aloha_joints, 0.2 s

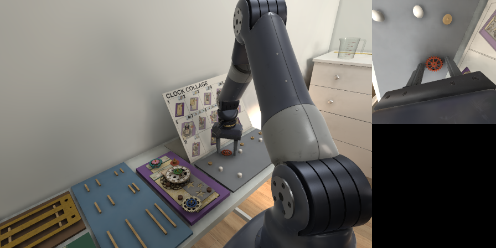R joints 32 52 85 0 43 27, 463 -251 25, 0 0 -100, 86 51 0, 56. Torso joints 513. Base. Camera -15 310 537, 71 -54 -46, -63 -77 -7
[0.557, 0.908, 1.488, 0.000, 0.745, 0.477, 0.51, 0.513, 0.000, 0.000, 0.000]

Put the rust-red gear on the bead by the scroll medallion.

[0.557, 0.909, 1.484, 0.000, 0.748, 0.477, 0.14, 0.513, 0.000, 0.000, 0.000]
